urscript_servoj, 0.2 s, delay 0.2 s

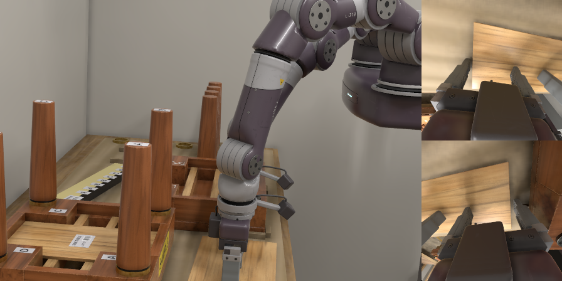R joints -54 83 18 31 5 42 53, 373 261 872, 0 10 -100, -5 -99 -10, 94. L joints 41 66 20 76 12 22 -54, 381 442 872, 0 -10 -99, -4 -99 10, 93. Torso joints 881. Base. Camera 377 1626 1391, 5 -97 -22, -100 -6 6
servoj([-0.9395, 1.4554, 0.3201, 0.5495, 0.0869, 0.7354, 0.9257]) # right
rq_move(0) # right
servoj([0.7074, 1.1595, 0.3416, 1.3329, 0.2027, 0.3830, -0.9409]) # left
rq_move(4) # left
set_torso([0.881])
set_base([0.000, 0.000, 0.0000])

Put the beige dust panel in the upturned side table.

servoj([-0.9507, 1.5358, 0.2466, 0.4870, 0.0806, 0.7880, 0.9445]) # right
servoj([0.6880, 1.1444, 0.3590, 1.3564, 0.2204, 0.3555, -0.9398]) # left
set_base([0.000, 0.000, 0.0004])
